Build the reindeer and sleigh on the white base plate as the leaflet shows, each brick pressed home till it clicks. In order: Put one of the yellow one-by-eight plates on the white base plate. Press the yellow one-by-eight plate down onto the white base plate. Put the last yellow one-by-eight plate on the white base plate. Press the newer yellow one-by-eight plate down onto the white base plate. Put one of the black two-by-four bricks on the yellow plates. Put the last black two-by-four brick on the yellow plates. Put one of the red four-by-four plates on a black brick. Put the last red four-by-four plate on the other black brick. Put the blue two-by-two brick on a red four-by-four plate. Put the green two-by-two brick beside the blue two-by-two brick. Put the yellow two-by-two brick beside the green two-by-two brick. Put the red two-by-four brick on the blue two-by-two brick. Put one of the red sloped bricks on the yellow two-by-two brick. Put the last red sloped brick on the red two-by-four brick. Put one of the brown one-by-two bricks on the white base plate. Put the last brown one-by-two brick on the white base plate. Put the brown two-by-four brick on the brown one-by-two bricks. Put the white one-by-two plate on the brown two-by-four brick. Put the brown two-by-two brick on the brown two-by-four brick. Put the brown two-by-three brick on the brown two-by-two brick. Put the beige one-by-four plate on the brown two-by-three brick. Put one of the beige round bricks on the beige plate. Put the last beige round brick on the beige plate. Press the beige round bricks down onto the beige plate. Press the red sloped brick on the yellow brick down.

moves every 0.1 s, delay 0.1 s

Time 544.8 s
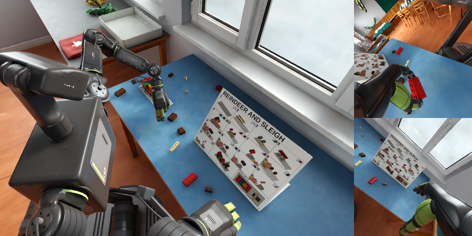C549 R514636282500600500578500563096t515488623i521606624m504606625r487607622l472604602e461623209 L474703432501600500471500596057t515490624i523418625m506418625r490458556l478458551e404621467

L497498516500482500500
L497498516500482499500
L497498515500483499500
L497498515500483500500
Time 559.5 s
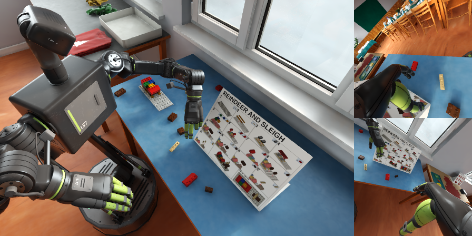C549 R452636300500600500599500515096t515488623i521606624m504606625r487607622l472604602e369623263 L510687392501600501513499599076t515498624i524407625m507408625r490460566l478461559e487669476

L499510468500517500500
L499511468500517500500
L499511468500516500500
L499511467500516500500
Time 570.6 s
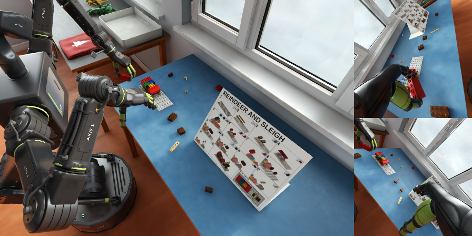C549 R461636371500600500561500579096t515488623i521606624m504606625r487607622l472604602e427623288 L425683486499600500405499530057t515488625i524416626m506416625r490457556l478458551e360575506

hold
hold
Le497502504
hold
hold
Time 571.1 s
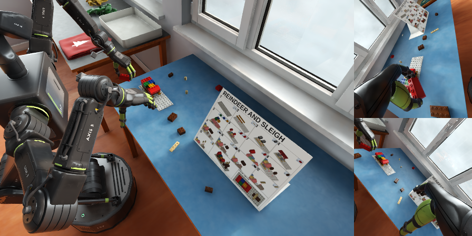C549 R461636371500600500561500579096t515488623i521606624m504606625r487607622l472604602e427623288 L425683486499600500405499530057t515488625i524416626m506416625r490457556l478458551e359575506

hold
Le498502503
hold
hold
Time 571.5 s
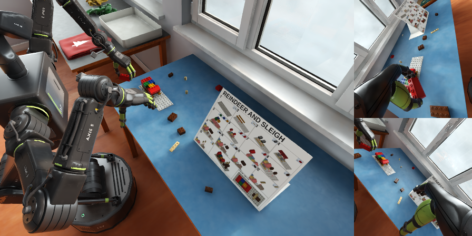C549 R461636371500600500561500579096t515488623i521606624m504606625r487607622l472604602e427623288 L425683486499600500405499530057t515489625i524416626m506416625r490457556l478458551e359575507

hold
Le498502503
hold
hold
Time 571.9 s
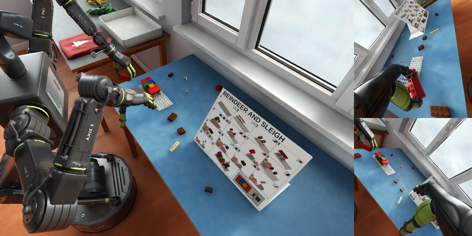C549 R461636371500600500561500579096t515488623i521606624m504606625r487607622l472604602e427623288 L425683486499600500405499530057t515489625i524416626m506416625r490457556l478458551e358576508

Le498502503
hold
hold
Le497503503
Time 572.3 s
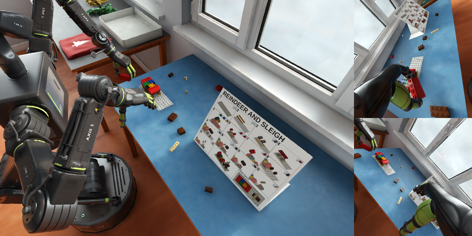C549 R461636371500600500561500579096t515488623i521606624m504606625r487607622l472604602e427623288 L425683486499600500405499530057t515489625i524416626m506416625r490457556l478458551e358576509

L500499500
hold
Le495505506
L504501504500496499500
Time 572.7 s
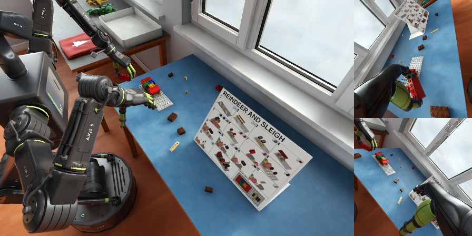C549 R461636371500600500561500579096t515488623i521606624m504606625r487607622l472604602e427623288 L425683486499600500405499530057t515489625i524416626m506416625r490457556l478458551e357577509

L510505509500490500500e494523523
L514507512500486500500e499527523
L516507513500484499500
L516507513500483499500
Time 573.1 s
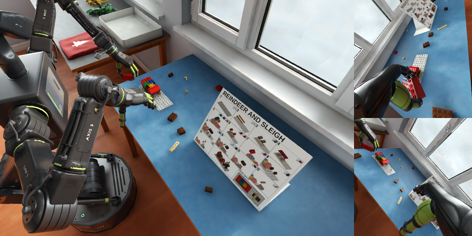C549 R461636372500600500561500579096t515488623i521606624m504606625r487607622l472604602e427623288 L429685489499600500402499517057t515489625i524416626m506416625r490457556l478458551e355586517

L516506513500482499500
L515505512500482499500
L514506512501482500500t502465492
L514506511501482500500
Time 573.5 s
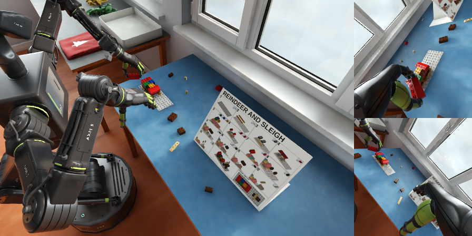C549 R461636372500600500561500579096t515488623i521606624m504606625r487607622l472604602e427623288 L436688495500600499400500491057t515489625i524416626m506416625r490457556l478458551e358596524

L514506511500483499500
L515507511500483499500
L515509512500482500500
L515510512501483500500
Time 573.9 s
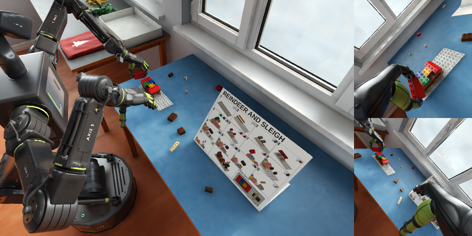C549 R461636372500600500561500579096t515488623i521606624m504606625r487607622l472604602e427623288 L442692500500600500406500465057t515489625i524416626m506416625r490457556l478458551e366599524

L514510512501486500500
L510510508500491500500
L505510505
L501507502
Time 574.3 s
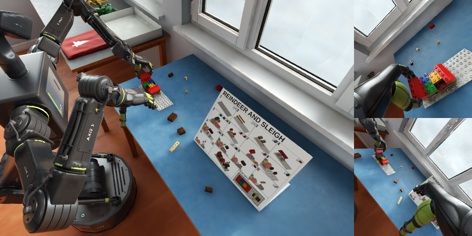C549 R462636371500600500561500579096t515488623i521606624m504606625r487607622l472604602e427623288 L448697505499600500416500446057t515489625i524416626m506416625r490457556l478458551e375602522

hold
hold
hold
hold
L500500501500499499500
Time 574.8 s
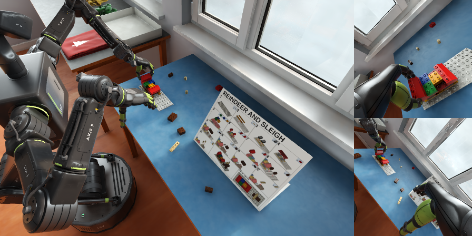C549 R461636371500600500561500579096t515488623i521606624m504606625r487607622l472604602e427623288 L449699505500600500416500446057t515489625i524416626m506416625r490457556l478458551e376603522

L500501502
L500501501
L499501500
L499502500
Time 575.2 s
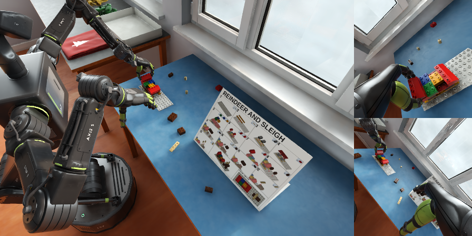C549 R461636372500600500561500579096t515488623i521606624m504606625r487607622l472604602e427623288 L449699506500600500417500445057t515489625i524416626m506416625r490457556l478458551e376604522

L499503500
L499504500
L499505499
hold
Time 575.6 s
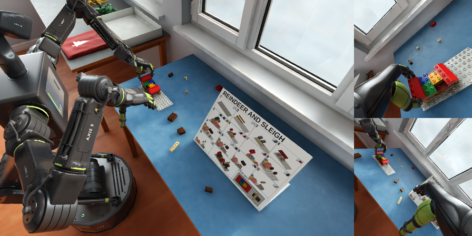C549 R461636371500600500561500579096t515488623i521606624m504606625r487607622l472604602e427623288 L449700506501600500417501445057t515489625i524416626m506416625r490457556l478458551e376605522

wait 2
L499505500
L499507500
L499509499
L500512499
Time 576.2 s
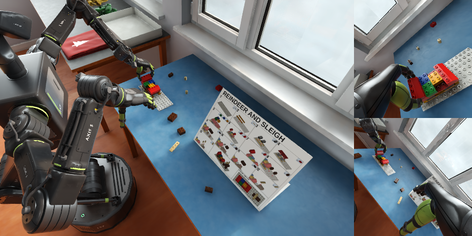C549 R461636371500600500561500579096t515488623i521606624m504606625r487607622l472604602e427623288 L450701506501600501417501445057t514489625i523416625m506416625r490457556l478458551e377605522

L500514499
L499516499
L499515499
L499515499
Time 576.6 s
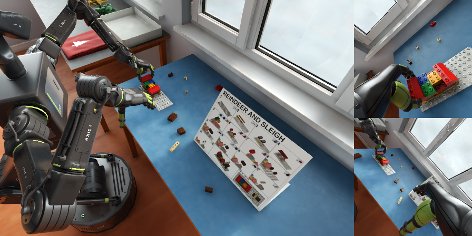C549 R461636371500600500561500579096t515488623i521606624m504606625r487607622l472604602e427623288 L450702505501600501417502445057t513489624i523417625m505417624r490457556l478458551e378606522

hold
hold
hold
hold
Rm500499500
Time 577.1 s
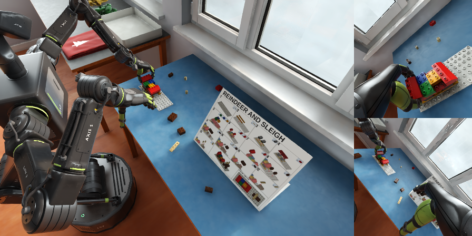C549 R461636371500600500561500579096t515488623i521606624m504606625r487607622l472604602e427623288 L450704505501600501417502445057t513489624i524417625m505417624r490457556l478458551e379607522

Ri498500500m500485500r500492501l500499501
Ri496500500m500453485r500462496l502480507
Ri495500500m501446465r502438471l505448498
Rm502460454r502448450l507439471
Ri498500500m502484466r503476452l505461452
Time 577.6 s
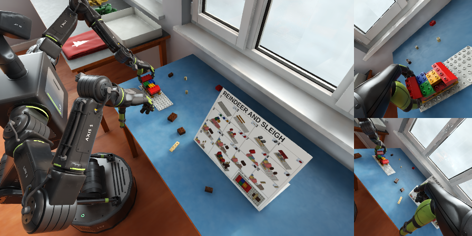C549 R461636371500600500561500579080t515488623i517606624m504560609r487564614l474578609e427623288 L450704505501600501417502445057t513489624i524417625m505417624r490457556l478458551e379607522

Rl502488465
Rl500500484
Rm500500498l500501495
R504503499500501500500t500511501i500489501m500500499 L498505500
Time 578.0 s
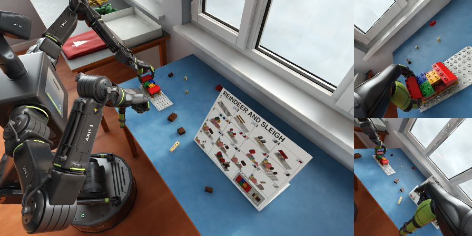C549 R461636371500600500561500579072t515488623i515605624m506544575r490540567l479538563e427623288 L450704505501600501417502445057t513489624i524417625m505417624r490457556l478458551e379607522

R510509496500504500500i500489502 L497501501
R516515492500507500500t500514501i500486501 L497499502t502481498i499509500m500509499
R521521489500510500500t500512500i500488500 Lt499500500i500501500m500501500
R525525486500512500500t500513500i500489500 L498496501t499502500i500498500m500498500
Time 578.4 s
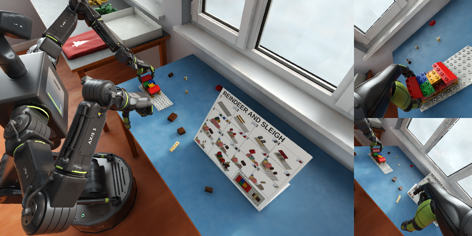C549 R465640369500600500565500576054t515500624i515593626m506544574r490540566l478539560e425625287 L450704505501600500416501445058t514490624i524417626m506417625r490457556l478458551e378607522

R528529484500515500500t500512500i500489500 L498489500t499504500i500496500m500496500
R530531483500517499500t500504500i500497500 L495481502500501500500t500506500i500494500m500494500r500501502l500501501
R530531482499518499500t501513498i501486498m500500498r500501498l501500498 L490476505500504500500t501505500i500496500r500504504l500502505
R530530483499518499500t500502500i500497500m500499500r500501500l501500500 L484477507500508500500t501501500i500499500m500499501r500501505l500501504
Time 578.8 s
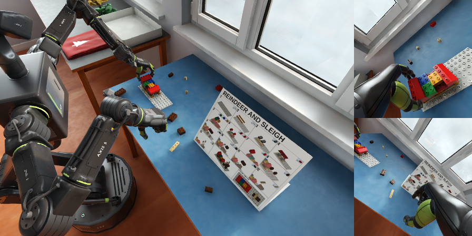C549 R478652363499600500580500560033t515513625i515580626m506544574r490540566l478539560e423629285 L449699506501600500416501445067t513495625i524412626m506413625r490457556l478458551e375604523

R529529484500518499500t500499500m500500501 L480482510500513500500r500501503l501502504
R529529485500518499500t499498501m500500501r500500501 L479487511500517500500t501498500r500499504l501501504e463493506
R529529484500518499500 L479490511500518500500l501501504e466493503
R529529484500518499500 L480492510500518501500r500499503e469492501
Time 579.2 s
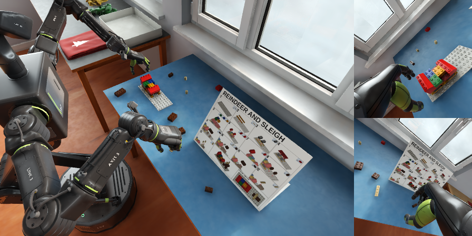C549 R491666356500600500593500536029t515516624i515576626m506543574r490541566l479539560e424632286 L441692510501600500408501462070t514496625i524411626m506411626r490459562l479461556e360600526

R529529484500517499500 L480493509500518501500r500500502e476488497
R527527485499516500500 L482495508500517500500e486481491
R524523487499514499500 L484496507500515500500r500501501
R522521489500513499500 L486497506500513501500e525455467
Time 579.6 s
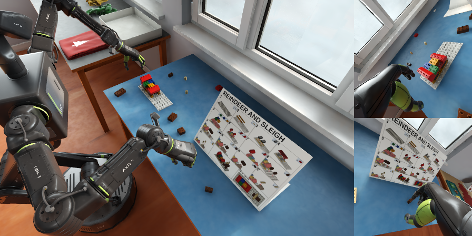C549 R504678349499600500599501512028t515517625i515576626m506544574r490540566l479539560e428635289 L433689513500600500401500487069t515495625i524411626m506411626r490459565l479461559e349595524

R521519489500512499500 L489494508501511499500r500501501e535453460
R521520488500511499500 L489493508501511499500e523471471
R520521489500511499500 L485496505499512501500e510487484
R520520489500511499500e512504512 L482496507499514501500e504492491
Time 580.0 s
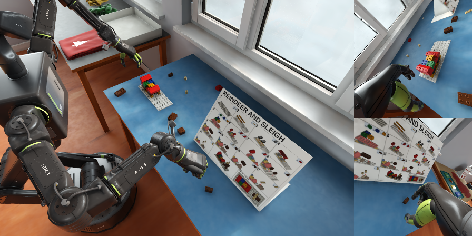C549 R514688344500600500600500493028t515517625i515576626m506544574r490540566l479539560e433637293 L428687517501600501400501506069t515495625i524411626m506411626r490460566l479461559e358579512

R521521488499511500500 L480494509500516500500e500494494
R520520489499510500500 L479493510500517500500e495497499
R516521491500509499500 L479494510500517501500e491500502
R511517494500506499500 L480494509500515501500e489502504
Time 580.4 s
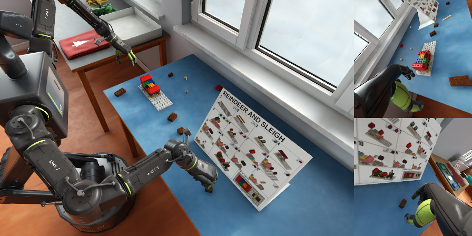C549 R524698339499600500597501477028t515517625i515576626m506544574r490540566l479539560e438640298 L420685520501600500404501529069t515495625i524411626m506411626r490460566l479461559e358577509

R505514496 L483495508500512500500e488503505
R502508498 L489496506500507500500e491503504
hold
L499499500
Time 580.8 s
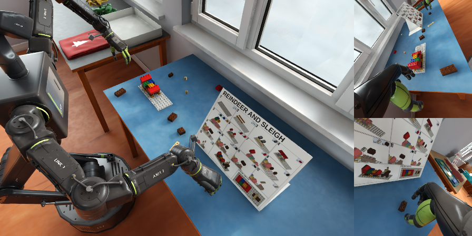C549 R527704337500600500596500472028t515517625i515576626m506544574r490540566l479539560e440642301 L413683524501600500411500545069t515495625i524411626m506411626r490460566l479461559e352578511

hold
R499499500
hold
hold
R499499499 L499499499
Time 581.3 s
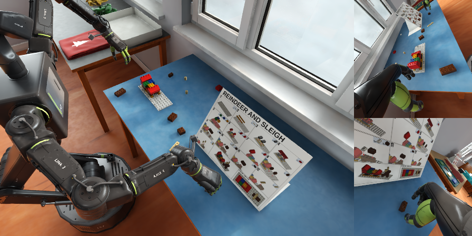C549 R527705338500600500596500472028t515517625i515576626m506544574r490540566l479539560e440642301 L413683524500600500411500545069t515495625i524411626m506411626r490460566l479461559e352578511

hold
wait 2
R501505501
R504511503
R504515504
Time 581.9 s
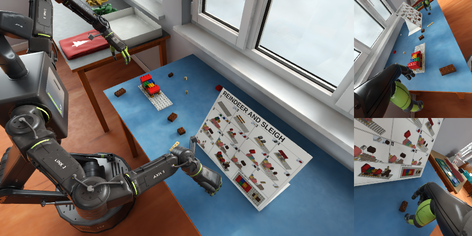C549 R528706338500600500596500472028t515517625i515576626m506544574r490540566l479539560e440643301 L413683524500600500411500545069t515495625i524411626m506411626r490460566l479461559e352578511

R502516502
R500513501
R500509500t500506500i499494500
R499505500
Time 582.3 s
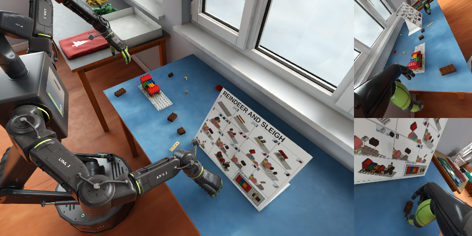C549 R529713339500600500596500472027t515518625i515576626m506544574r490540566l479539560e442646304 L413683524500600500411500545069t515495625i524411626m506411626r490460566l479461559e352578511

R499502500t500506500i500494500
Rt500505500i500493500
Rt500505500i500493500
R499500499t500501500i500498500
